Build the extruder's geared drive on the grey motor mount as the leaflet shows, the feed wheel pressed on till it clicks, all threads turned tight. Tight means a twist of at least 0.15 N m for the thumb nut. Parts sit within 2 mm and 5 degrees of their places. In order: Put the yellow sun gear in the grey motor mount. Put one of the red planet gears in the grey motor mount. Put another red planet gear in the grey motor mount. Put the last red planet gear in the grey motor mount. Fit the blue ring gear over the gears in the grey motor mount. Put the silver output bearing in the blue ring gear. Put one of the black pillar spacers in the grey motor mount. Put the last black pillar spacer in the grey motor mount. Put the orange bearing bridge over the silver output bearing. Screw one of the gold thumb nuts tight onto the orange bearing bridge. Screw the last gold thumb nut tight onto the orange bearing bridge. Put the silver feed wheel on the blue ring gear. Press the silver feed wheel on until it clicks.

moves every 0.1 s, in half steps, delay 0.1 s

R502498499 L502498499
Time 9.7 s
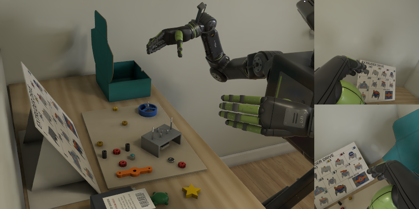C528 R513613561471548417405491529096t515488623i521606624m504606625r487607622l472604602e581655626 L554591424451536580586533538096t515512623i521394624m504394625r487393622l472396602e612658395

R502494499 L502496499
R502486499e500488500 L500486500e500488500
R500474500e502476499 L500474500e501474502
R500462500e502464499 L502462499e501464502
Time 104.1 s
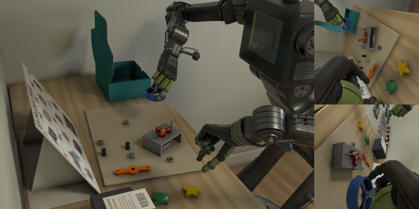C528 R510643534447584488523500403047t515505625i515588626m506545563r490542556l478542551e524602636 L537640437447584490520500402016t515475625i515432626m506456574r490460566l478461559e638609422

R522512403500492500500
R520522412498494501500
R516534431498494501500
R511542453
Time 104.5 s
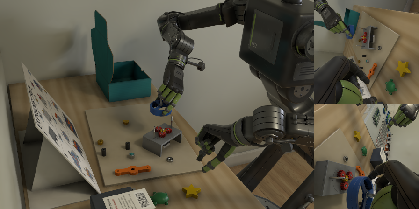C528 R513646515448584485527500404047t515505625i515588626m506545563r490543555l478542551e519607620 L537640437447584490520500402016t515475625i515432626m506456574r490460566l478461559e638609422

R507540477498496501500
R504532495
R502518503
hold
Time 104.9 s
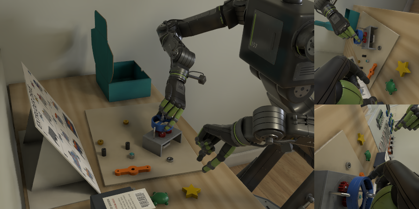C528 R515655508448584484530500405047t515505625i515588626m506545563r490543555l478542551e520612613 L537640437447584490520500402016t515475625i515432626m506456574r490460566l478461559e638609422

hold
hold
R504500502
R505504504
R505506504
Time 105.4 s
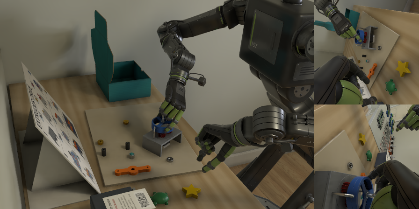C528 R515656508448584483530500405047t515505625i515588626m506545563r490543555l478542551e520613613 L537640437447584490520500402016t515475625i515432626m506456574r490460566l478461559e638609422

R504506502
R501506502
R501506502
R501506502
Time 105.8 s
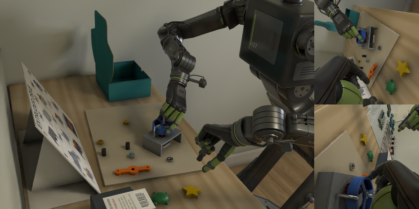C528 R516657508448584483530500405047t515505625i515588626m506545563r490543555l478542551e521614614 L537640437447584490520500402016t515475625i515432626m506456574r490460566l478461559e638609422

R501506502
R501508502
R502510503
R502508503
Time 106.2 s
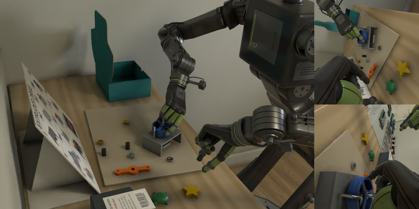C528 R515660508448584483530500405047t514505625i514588626m506545563r490543555l478542551e521616614 L537640437447584490520500402016t515475625i515432626m506456574r490460566l478461559e638609422

R501506502
hold
hold
hold
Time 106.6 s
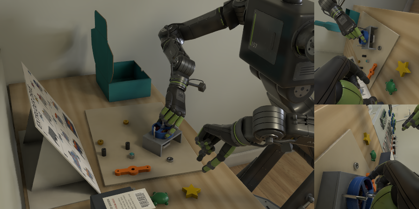C528 R516661508448584483530500405049t514503624i514588626m506545563r490543555l478542551e522616614 L537640437447584490520500402016t515475625i515432626m506456574r490460566l478461559e638609422

Rt500511500i501489500
Rt500499500i500499500
Rt500498500i500502500
Rt500496500i500504500
Rt500495500i500506500m500499503r500499502l500499501
Ri500506500m500499507r500496504l501497503
Rt501498500m500498507r500499505l500499504
Rm500500506r500499503l500499503
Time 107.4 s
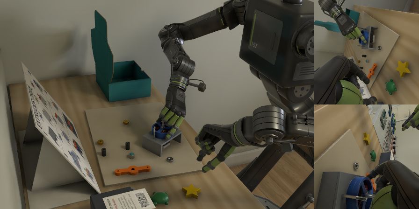C528 R516661508448584483530500405056t514498624i514594626m506544566r490542557l478540552e522616614 L537640437447584490520500402016t515475625i515432626m506456574r490460566l478461559e638609422

Ri501500500m500500505r500500506l501500506
R502498503
Rr500500504
Rm500500501r500500502l500500501
